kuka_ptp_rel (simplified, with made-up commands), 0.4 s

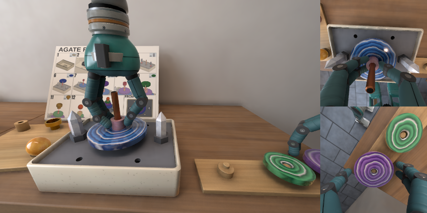R joints 75 107 -77 137 84 -63 24, 311 -357 38, 0 0 -100, 88 47 0, 102, tips 0 -60 146, 12 59 147, -12 59 147. L joints 101 43 -72 107 -92 91 -14, 428 35 99, 1 3 -100, -19 -98 -3, 19, tips 0 18 144, 12 -18 146, -12 -18 146. Torso joints 434. Base. Head -9 21. Camera 195 -14 209, 93 -14 -35, -15 -99 0

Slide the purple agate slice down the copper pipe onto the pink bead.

R: GRIP(79.2)
R: SET_thumb({thumb_x 0.0, thumb_y 10.3, thumb_z 0.1})
R: SET_index({index_x 0.0, index_y -9.4, index_z 0.1})
R: SET_middle({middle_x 0.0, middle_y -10.5, middle_z 0.6})
L: GRIP(22.5)
L: SET_thumb({thumb_x 0.0, thumb_y 12.3, thumb_z 3.4})
L: SET_index({index_x 0.0, index_y -11.7, index_z 3.1})
L: SET_middle({middle_x 0.0, middle_y -11.5, middle_z 3.0})
